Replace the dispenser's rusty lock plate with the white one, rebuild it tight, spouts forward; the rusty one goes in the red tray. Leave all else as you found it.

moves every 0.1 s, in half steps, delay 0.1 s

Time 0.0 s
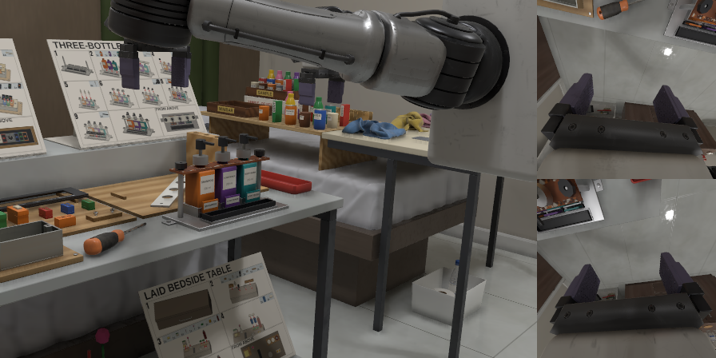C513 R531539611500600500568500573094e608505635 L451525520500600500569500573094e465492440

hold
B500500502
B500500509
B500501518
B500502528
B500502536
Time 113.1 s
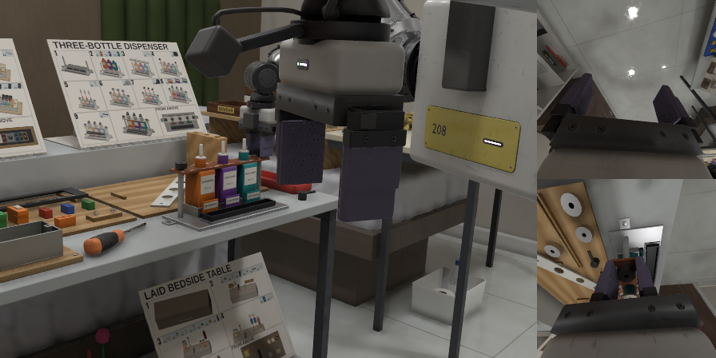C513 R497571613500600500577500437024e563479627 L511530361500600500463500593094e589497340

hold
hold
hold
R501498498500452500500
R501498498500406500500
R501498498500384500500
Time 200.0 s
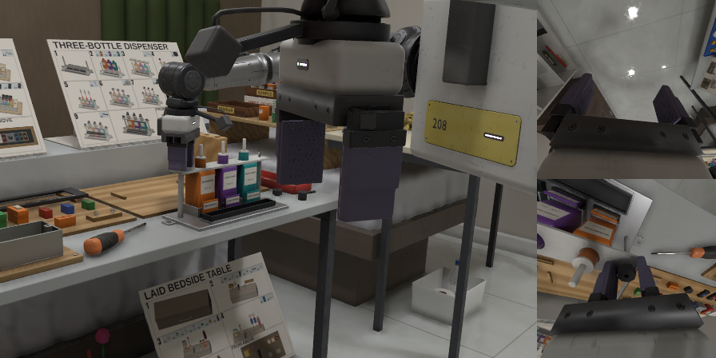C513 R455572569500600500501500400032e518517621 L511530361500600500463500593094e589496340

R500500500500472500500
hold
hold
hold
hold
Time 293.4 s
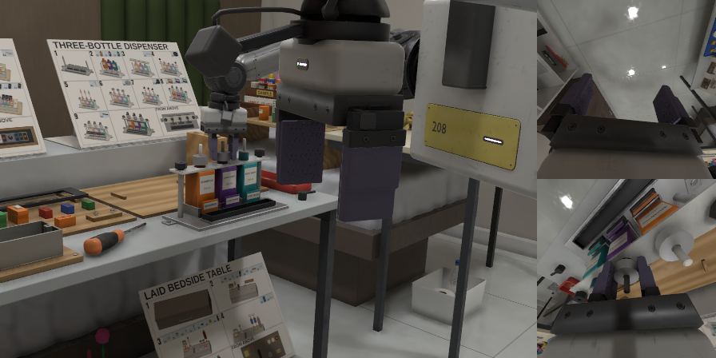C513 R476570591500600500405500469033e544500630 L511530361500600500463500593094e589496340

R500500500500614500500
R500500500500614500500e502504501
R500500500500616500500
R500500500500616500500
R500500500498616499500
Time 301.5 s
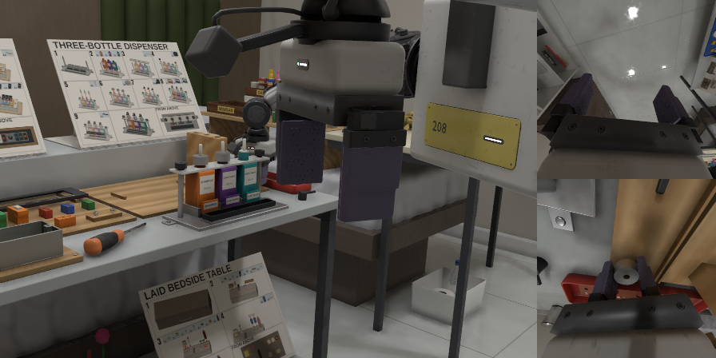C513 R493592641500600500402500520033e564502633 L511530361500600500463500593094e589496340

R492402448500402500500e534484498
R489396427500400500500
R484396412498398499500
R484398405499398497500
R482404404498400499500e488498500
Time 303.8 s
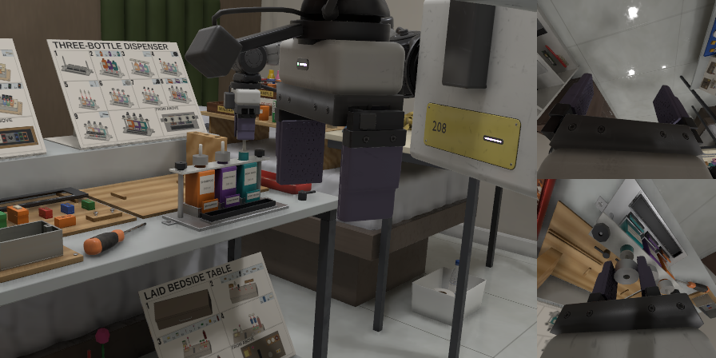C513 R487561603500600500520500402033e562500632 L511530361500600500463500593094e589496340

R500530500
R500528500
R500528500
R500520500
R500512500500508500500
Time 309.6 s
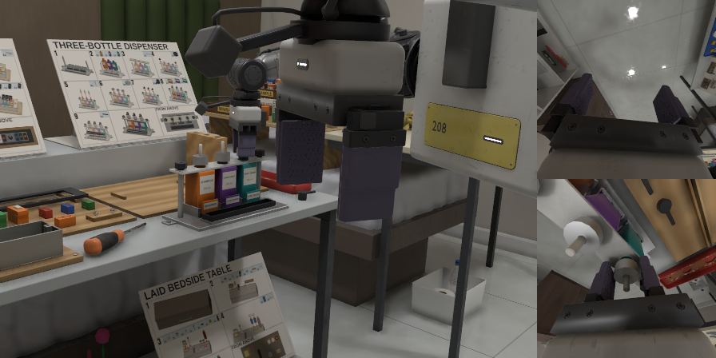C513 R487570603500600500463500593040e560501632 L511530361500600500463500593094e589496340

R500500500500384500500e500502500
R500500500500384500500
R500500500500384500500
R500500500500392500460e500500500
R500500500502430501500
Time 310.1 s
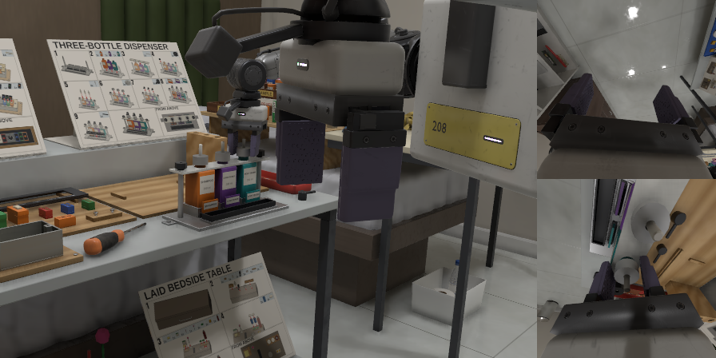C513 R487570603500600500400500504040e560500632 L511530361500600500463500593094e589496340

R500500500502472501500
hold
hold
hold
R500500500500508500500
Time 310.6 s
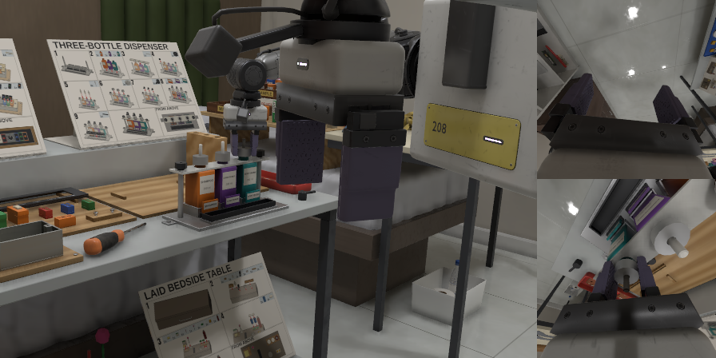C513 R487570603500600500401500483033e560501632 L511530361500600500463500593094e589496340

R500500500500546500500
R500500500500588500500e502504501
R500500500500612500500
R500500500500616500500
R500500500498616499500
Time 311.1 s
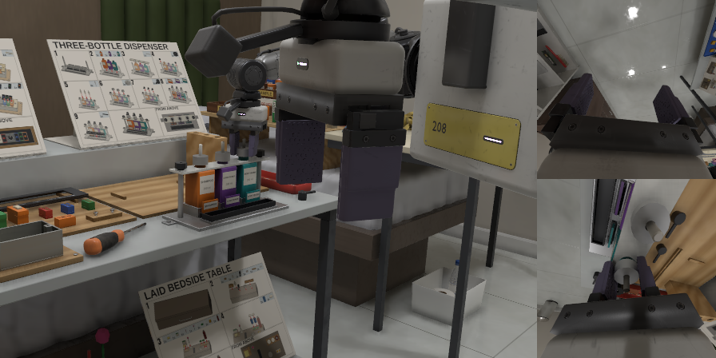C513 R487570603500600500406500534033e560501632 L511530361500600500463500593094e589496340

R500500500498616499500e502506501
R500500500500616500500
R500500500500618500500
R500500500500618500500
R500500500500618500500e500500500
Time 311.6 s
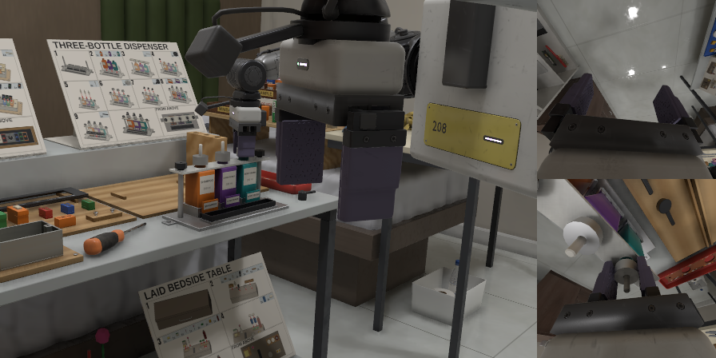C513 R487570603500600500493500600033e560500632 L511530361500600500463500593094e589496340

R500500500500616500500
R500500500500616500500e502506501
R500500500500616500500
R500500500500616500500
R500500500500616500500e500502500
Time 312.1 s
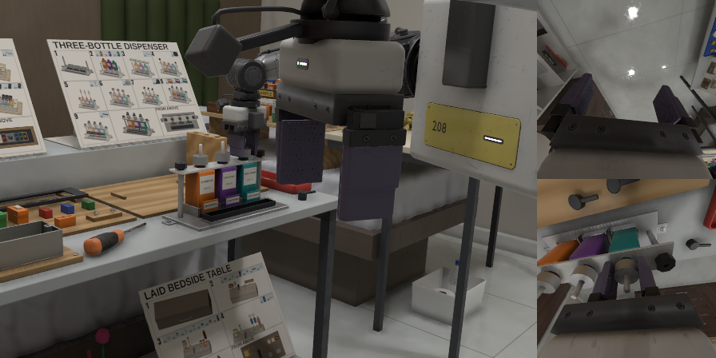C513 R487570603500600500583500556033e560501632 L511530361500600500463500593094e589496340

R500500500500618500500
R500500500500618500500
R502500501500616500500e504502500
R502500501500616500500
R500500500500610500510
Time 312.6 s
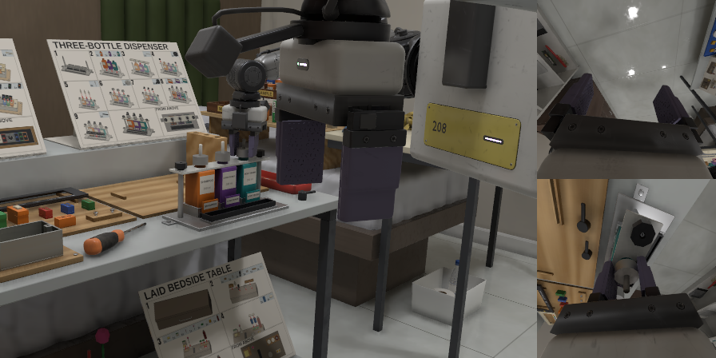C513 R487570603500600500590500456033e560501632 L511530361500600500463500593094e589497340

R500500500500570500507
R500500500500526500500
hold
R500500500501492498500
R500500500501454498500e497506501
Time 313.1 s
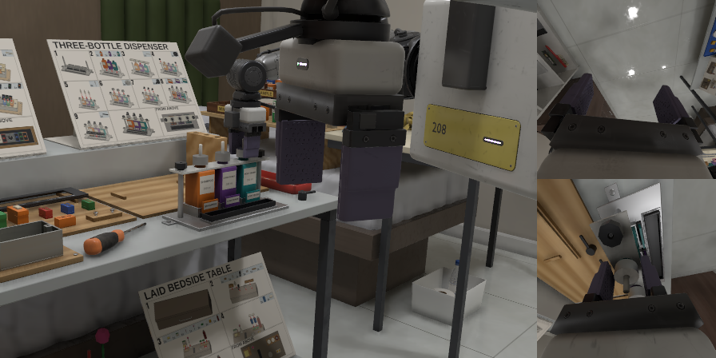C513 R487570603500600500564500424041e560500632 L511530361500600500463500593094e589497340

R500500500500412500500
R500500500499388502500
R500500500500382500500e502502501
R500500500500384500500
R500500500500384500500
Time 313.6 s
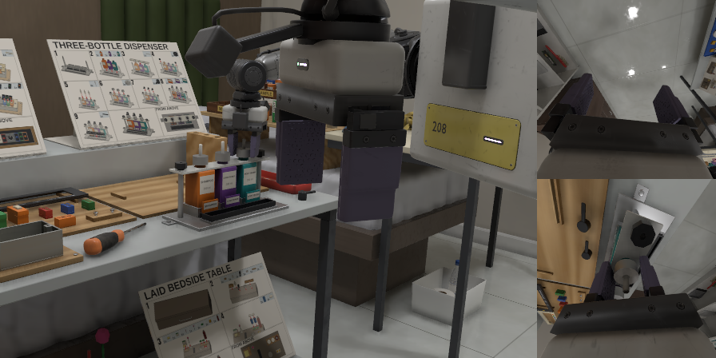C513 R487570603500600500600500497040e560501632 L511530361500600500463500593094e589496340

R500500500500384500500e500500500
R500500500500384500500
R500500500500384500500
R500500500500384500500e500502500
R500500500500384500500
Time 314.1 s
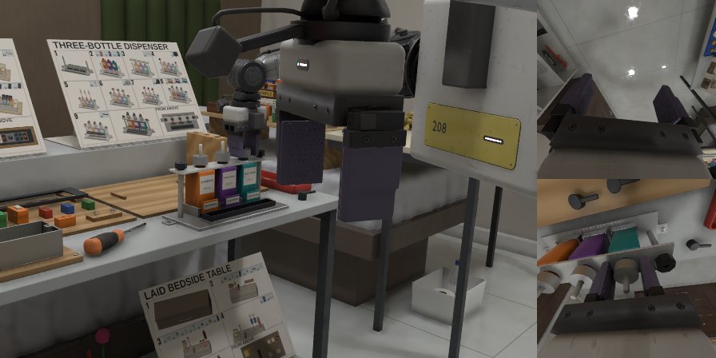C513 R487570603500600500562500579040e560500632 L511530361500600500463500593094e589496340

R500500500500384500500
R500500500500384500500e502502501
R500500500500382500500
R500500500500382500500
R500500500500384500500e500500500
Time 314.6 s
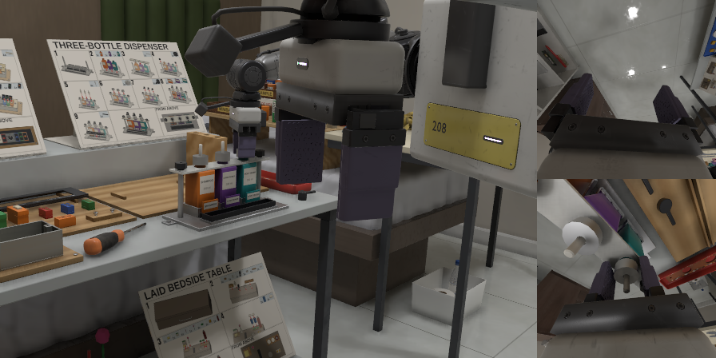C513 R487570603500600500453500588040e560501632 L511530361500600500463500593094e589496340

R500500500500384500500
R500500500500384500500
R500500500502384501500e500500500
R500500500502392501460
R500500500500430500500
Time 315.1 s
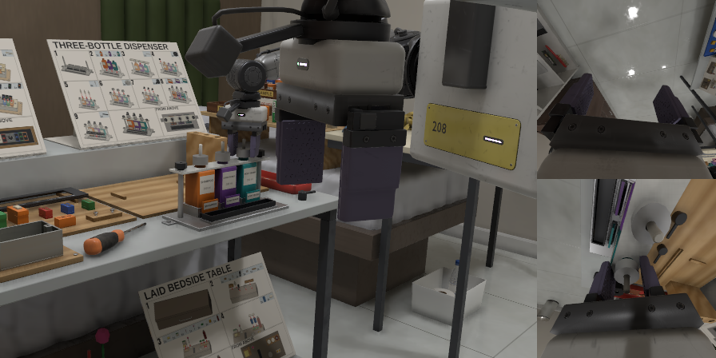C513 R487570603500600500400500504040e560501632 L511530361500600500463500593094e589496340

R500500500500472500500
hold
hold
hold
hold
hold
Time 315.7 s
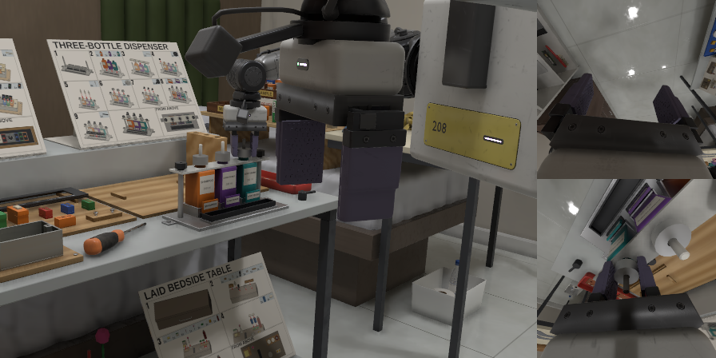C513 R487570603500600500402500483033e560500632 L511530361500600500463500593094e589496340

R500500500500546500500
R500500500500594500500e502504501
R500500500500616500500
R500500500500616500500
R500500500500616500500e500500500
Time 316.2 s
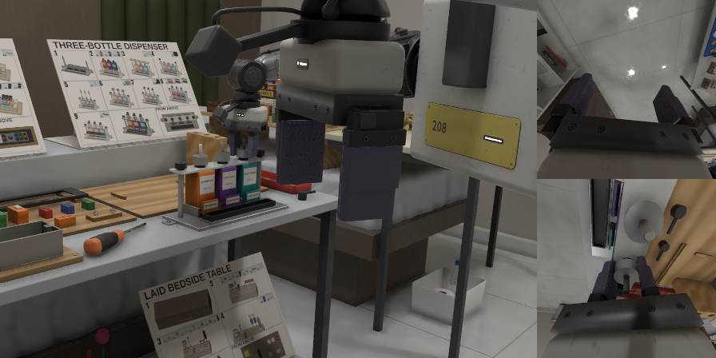C513 R487570603500600500415500553033e560500632 L511530361500600500463500593094e589496340

R500500500500616500500
R500500500500616500500e500504500
R500500500500616500500
R500500500500616500500
R500500500500616500500e502502501
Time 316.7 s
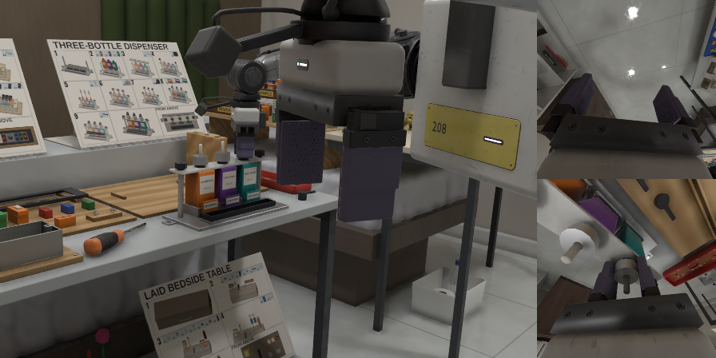C513 R487570603500600500503500600033e560500632 L511530361500600500463500593094e589496340

R502500501500616500500
R500500500500616500500
R500500500500616500500e500502500
R500500500500616500500
R502500501500616500500
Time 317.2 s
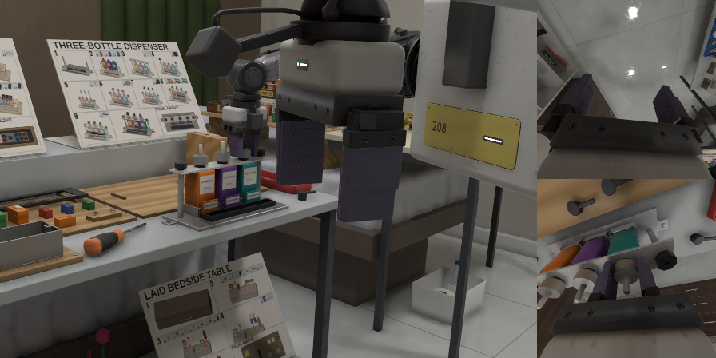C513 R487570603500600500588500548033e560501632 L511530361500600500463500593094e589496340

R502500501500614500500e500504500
R502502501500594500500
R500502500500570500500
R499500502500560500500
R500500500500554500500
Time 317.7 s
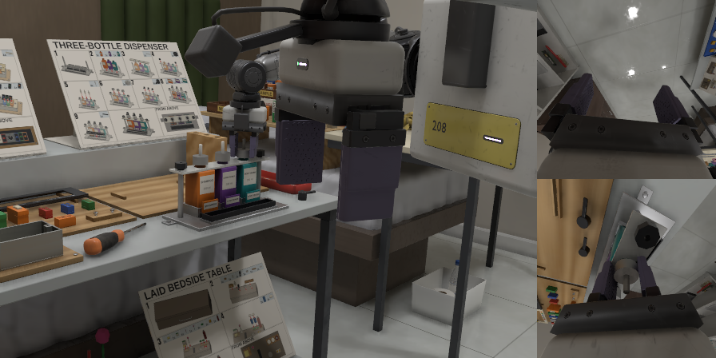C513 R487570603500600500598500480034e560501632 L511530361500600500463500593094e589496340

R500500500500536500500
hold
hold
hold
R500500500500516500500
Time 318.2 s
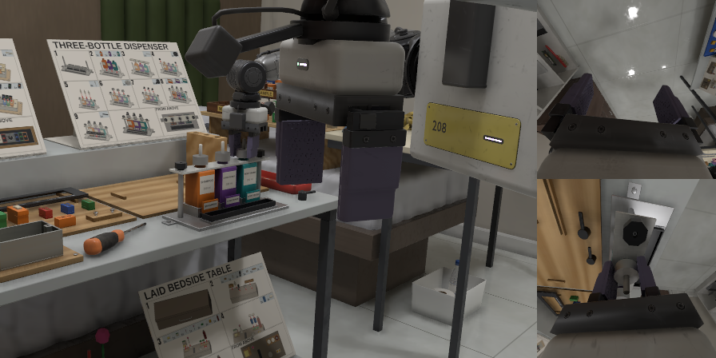C513 R487570603500600500592500461033e560501632 L511530361500600500463500593094e589496340

R500500500500530500500
R500500500500538500500e500504500
R500500500500536500500
R502500501500526500500
hold
